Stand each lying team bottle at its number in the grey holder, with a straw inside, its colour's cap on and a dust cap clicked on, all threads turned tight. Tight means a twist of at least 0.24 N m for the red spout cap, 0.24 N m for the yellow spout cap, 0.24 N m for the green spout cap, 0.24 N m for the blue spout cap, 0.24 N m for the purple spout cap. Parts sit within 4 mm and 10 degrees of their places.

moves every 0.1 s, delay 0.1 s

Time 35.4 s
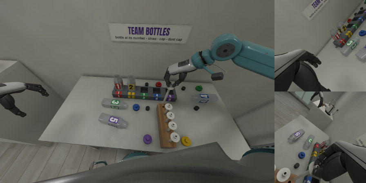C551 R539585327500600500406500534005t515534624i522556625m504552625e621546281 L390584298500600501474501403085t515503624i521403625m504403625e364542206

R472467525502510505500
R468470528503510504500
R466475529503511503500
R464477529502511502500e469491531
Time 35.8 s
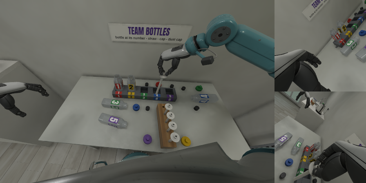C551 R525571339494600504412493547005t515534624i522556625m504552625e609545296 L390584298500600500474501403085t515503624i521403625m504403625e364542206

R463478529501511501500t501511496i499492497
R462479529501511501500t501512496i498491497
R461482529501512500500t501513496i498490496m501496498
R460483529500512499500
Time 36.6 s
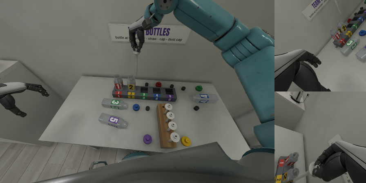C551 R492557363498600505432495573005t515534624i520556625m504552625e570534316 L390584298500600500474500403085t515503624i521403625m504403625e364542206

R482515513
R492519507501501500500
R498514502t500511497i500492497m500497499
Rt500509497m500498499
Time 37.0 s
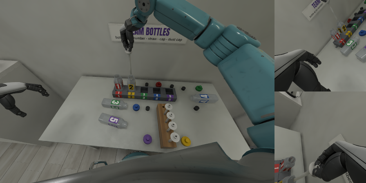C551 R485562368500600504435497576005t515534624i520556625m504552625e564536317 L390584298500600500474501403085t515503624i521403625m504403625e364542206

hold
Ri499493498
hold
R502501501500500501500
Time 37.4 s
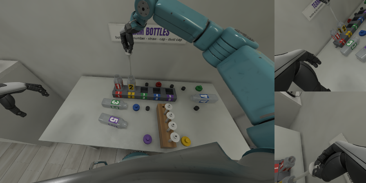C551 R485563368499600505435496576005t515534624i521556625m504552625e564537317 L390584298500600501474501403085t515503624i521403625m504403625e364542206

R503503502
R503507502
R501513501
R500523500e506508499
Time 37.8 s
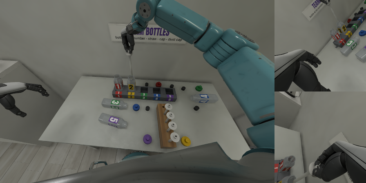C551 R486565369499600505435496576005t515534624i521556626m504552625e565539317 L390584298500600501474501403085t515503624i521403625m504403625e364542206

R500533500
R500542500
R500546500
R500548500
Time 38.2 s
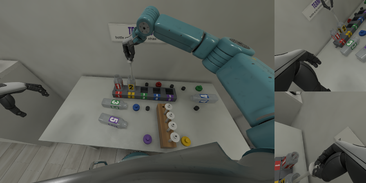C551 R486581368499600505435496576005t515534624i521556626m504552625e567547316 L390584298500600500474501403085t515503624i521403625m504403625e364542206

R500547500
R500541500
R500533500
R500523499
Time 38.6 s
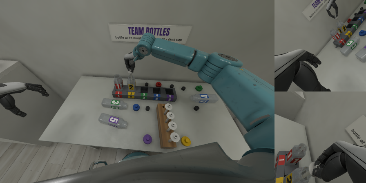C551 R486599368499600505435496576005t515534624i521556626m504552625e567556315 L390584298500600501474501403085t515503624i521403625m504403625e364542206

R500514499
R500510500
R500510500e500501500
R500507500
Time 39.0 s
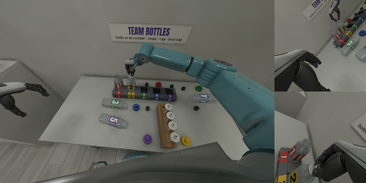C551 R486605368499600505435496576005t515534624i521556626m504552625e567558314 L390584298500600501474501403085t515503624i521403625m504403625e364542206

hold
hold
R500500500t500504499i500496499m500499500
R500499500t501500500i500499500m500499500
Rt500499500i500501500m500501500
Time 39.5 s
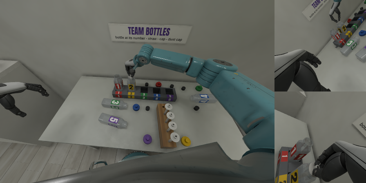C551 R486607368499600505435496576006t515534624i521556626m504553626e567558314 L390584298500600501474501403085t515503624i521403625m504403625e364542206

R500497500t500499500i500502500m500502500
R501486499t500498500i500502500m500503500
R504475496t500497500i500503500m500503500
R513474487500497500500t500492500i500510499m500513499
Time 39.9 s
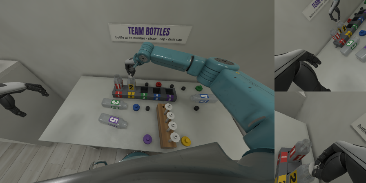C551 R487601367498600505435495576011t515531624i521559626m504555626e569556315 L390584298500600500474501403085t515503624i521403625m504403625e364542206

R523480477499493499500t500489500i500512499m500516499
R531488469499488499500t500493500m500513500
R535496463499484499500t500498500
R537502461498482499500
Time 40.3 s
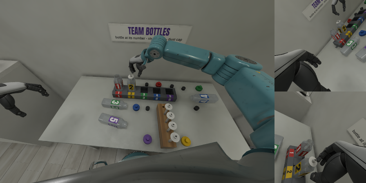C551 R499595355499600504423496564033t515522624i521571625m504571625e585554310 L390584298500600501474501403085t515503624i521403625m504403625e364542206

R538504460498482499500e545496477
R538505461498482499500e542494475
R538505461498482499500
R538506461498481499500
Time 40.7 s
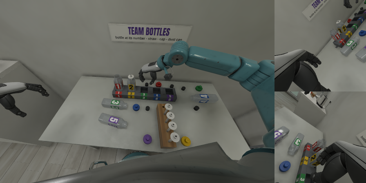C551 R513597341499600502411498545033t515523624i521571625m504571625e599553303 L390584298500600501474501403085t515503624i521403625m504403625e364542206

R538507460499481499500
R537507461499482500500
R537508461498483500500
R535509464498486500500
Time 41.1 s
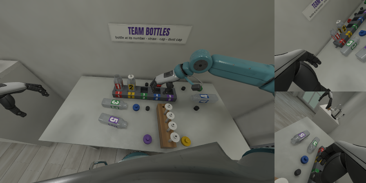C551 R531600322499600501401499517033t515523624i521571625m504571625e618550285 L390584298500600501474501403085t515503624i521403625m504403625e364542206

R530509469498490500500
R520510479
R511511489
R505507496
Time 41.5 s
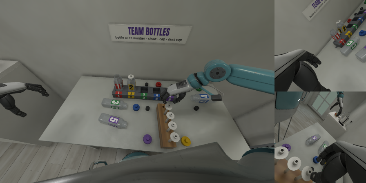C551 R540603312499600500400499508033t515523624i521571625m504571625e624548276 L390584298500600501474501403085t515503624i521403625m504403625e364542206

R501503499
hold
hold
R500508500501500499500t500504500i500498500m500497500
